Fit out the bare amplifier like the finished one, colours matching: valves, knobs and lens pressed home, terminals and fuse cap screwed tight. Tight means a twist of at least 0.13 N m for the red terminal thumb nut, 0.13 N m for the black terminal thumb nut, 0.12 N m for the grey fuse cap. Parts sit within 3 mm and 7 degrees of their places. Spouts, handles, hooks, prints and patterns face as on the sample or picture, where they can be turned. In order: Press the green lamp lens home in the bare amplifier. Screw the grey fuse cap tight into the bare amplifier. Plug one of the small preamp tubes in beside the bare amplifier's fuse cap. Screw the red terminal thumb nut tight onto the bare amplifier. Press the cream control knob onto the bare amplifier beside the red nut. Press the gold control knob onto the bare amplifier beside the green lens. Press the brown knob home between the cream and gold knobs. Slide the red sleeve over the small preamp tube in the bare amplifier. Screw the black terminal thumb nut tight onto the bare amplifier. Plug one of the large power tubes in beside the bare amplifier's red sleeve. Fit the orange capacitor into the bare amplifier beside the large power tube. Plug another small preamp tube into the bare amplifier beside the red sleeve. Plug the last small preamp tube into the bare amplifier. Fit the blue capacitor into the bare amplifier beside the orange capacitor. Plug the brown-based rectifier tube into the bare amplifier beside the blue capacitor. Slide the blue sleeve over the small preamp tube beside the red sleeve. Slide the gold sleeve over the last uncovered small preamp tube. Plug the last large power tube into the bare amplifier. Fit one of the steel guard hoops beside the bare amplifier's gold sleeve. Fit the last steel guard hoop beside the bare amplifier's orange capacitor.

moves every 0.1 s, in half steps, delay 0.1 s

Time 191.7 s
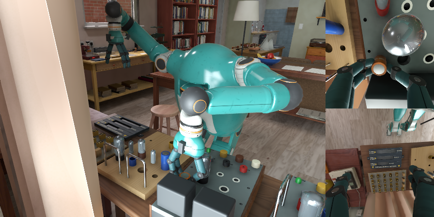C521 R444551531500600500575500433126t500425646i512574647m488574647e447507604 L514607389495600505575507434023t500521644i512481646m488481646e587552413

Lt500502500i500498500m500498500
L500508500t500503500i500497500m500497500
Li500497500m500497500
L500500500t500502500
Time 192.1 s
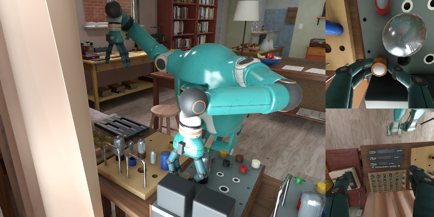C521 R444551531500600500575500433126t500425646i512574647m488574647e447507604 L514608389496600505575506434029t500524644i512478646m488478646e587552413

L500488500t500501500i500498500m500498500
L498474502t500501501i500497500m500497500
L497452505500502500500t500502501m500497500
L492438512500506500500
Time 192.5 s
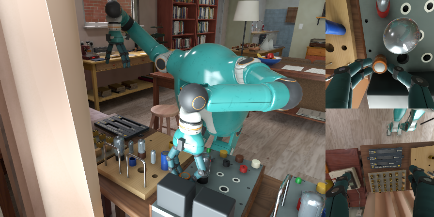C521 R444551531500600500575500433126t500425646i512574647m488574647e447507604 L514602390496600505575506434034t500526645i512475646m488475646e587550413

L472448539500514500500m500498500
L451470566500522500500i500499500
L441492578500526500500
L440504581500528500500
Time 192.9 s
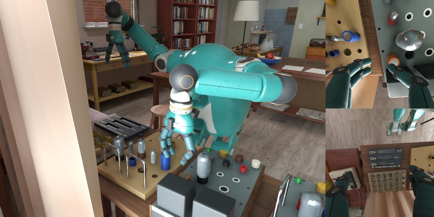C521 R444551531500600500575500433126t500425646i512574647m488574647e447506604 L505594402496600505564506424037t500527645i512474646m488473646e580547413

L440510582500528500500
L440510582500526500500
L440510582502526500500
L438510583502528500500
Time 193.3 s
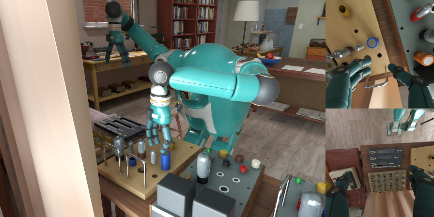C521 R444551531500600500575500433126t500425646i512574647m488574647e447506604 L494596418497600505550506413037t500527645i512473646m488473646e571548415

L438512583500528500500
L440512581500528500500
L440512581500526500500
L440516581500526500500
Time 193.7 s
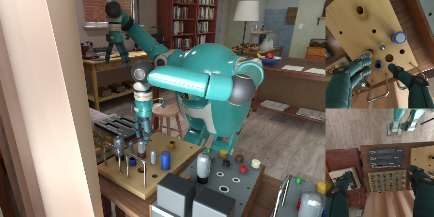C521 R444551531500600500575500433126t500425646i512574647m488574647e447506604 L480599436499600506530506405037t500527645i512473646m488473646e556550420

L443528576500526500500
L451544566500524500500
L468560544500516502500
L486566519500508502500
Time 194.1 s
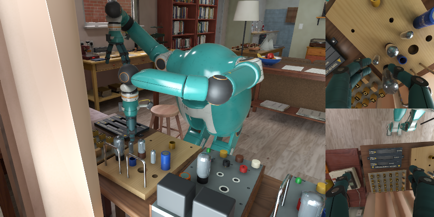C521 R444551531500600500575500433126t500425646i512574647m488574647e447506604 L469608452501600506511506401037t500527645i512473646m488473646e541555430

L495552505
L498530502
L500514500500500500500
hold
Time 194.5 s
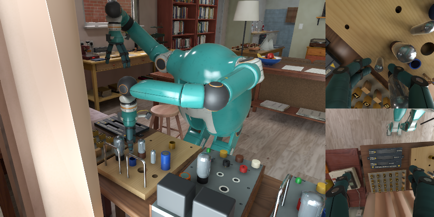C521 R444551531500600500575500433126t500425646i512574647m488574647e447507604 L468616453500600506510506401037t500527645i512473646m488473646e540559430

hold
hold
L502496498t500496500i500504500m500504500
L502492498
Li500504500
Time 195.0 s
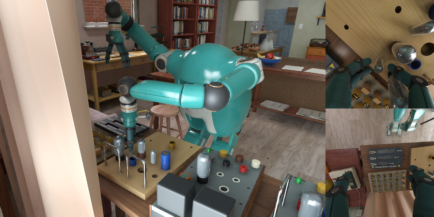C521 R444551531500600500575500433126t500425646i512574647m488574647e447507604 L468615453500600506510506401032t500525645i512476646m488475646e540559430

Lt500497500i500504500m500504500
Lt500497500i500504500m500504500
Lt500497500i500504500
Lt500497500i500504500m500504500
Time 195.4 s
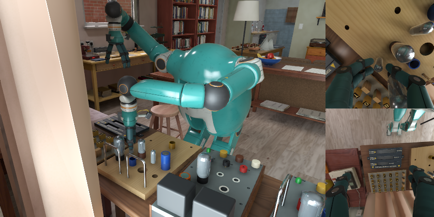C521 R444551531500600500575500433126t500425646i512574647m488574647e447507604 L468615453500600506510506401023t500520645i512481646m488480646e540559430

Lt500497500i500504500m500504500
Lt500497500i500504500m500504500
Lt500497500i500504500m500504500
Lt500497500i500504500m500504500
Lt500497500i500504500m500504500
Lt500497500i500504500m500504500
L500498500t500501500i500505500m500504500
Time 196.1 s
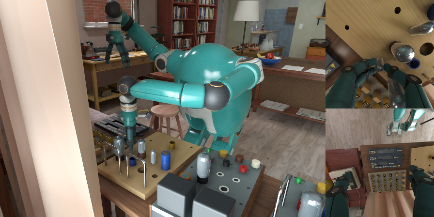C521 R444551531500600500575500433126t500425646i512574647m488574647e447507604 L468615453500600506510506401012t500516645i512487647m488486646e540559430

L500488500t500501500i500501500m500501500
L500474500t500488495i500509496m500509496
L500450500t500474487i500517491m500517492
L502426500t500467481i500523487m500523488
